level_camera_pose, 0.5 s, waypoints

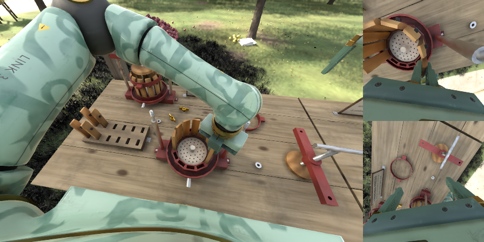R 441 197 270, 0 100 0, 43 0 -90, 110. L 106 382 166, 0 100 -1, 78 0 -63, 11. Base. Head 9 54. Camera 1369, 0 81 59, 100 0 0
R610549318500600500543500410110 L527595292500600499578500437011 B500500500 E500500

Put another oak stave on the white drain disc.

L527600292500600499578500437000 E499500
